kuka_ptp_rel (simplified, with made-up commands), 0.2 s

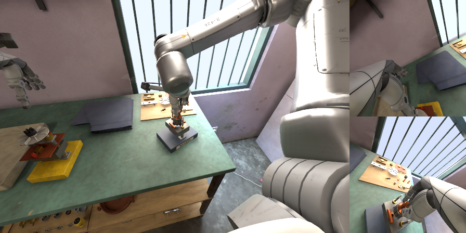R joints 123 69 -112 126 -101 82 -62, 502 -242 158, 1 -1 -100, 76 -65 1, 14, tips 16 36 135, 26 65 135, 7 67 136, -11 47 60. L joints 77 57 -44 115 66 -99 66, 659 190 275, 0 0 -100, -100 0 0, 104, tips 9 10 133, 25 -112 135, 6 -113 135, -11 -113 131. Torso joints 629. Base. Head -27 41. Camera 131 -39 496, 67 -35 -65, -46 -89 0

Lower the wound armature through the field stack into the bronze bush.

R: PTP_REL {A1 -0.49, A2 -0.22, A3 -0.09, A4 0.30, A5 -0.54, A6 -0.14, A7 0.66}
R: GRIP(0.3)
R: SET_thumb({thumb_x -1.0, thumb_y 0.9, thumb_z -0.8})
